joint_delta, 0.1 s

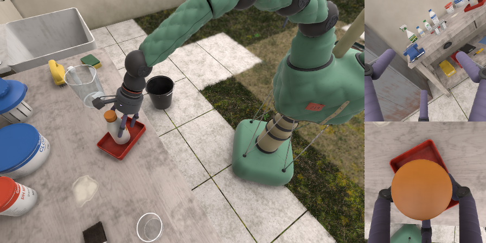R joints 51 44 4 54 -9 33 141, 524 -798 76, 37 -32 -87, -24 -94 24, 69. L joints 20 8 33 114 94 65 9, 501 93 232, 53 -84 -7, -84 -52 -13, 102. Torso joints 255. Camera 806 -504 604, -55 -14 -82, -24 97 0

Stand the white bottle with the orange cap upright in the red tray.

R501503502500498495502492
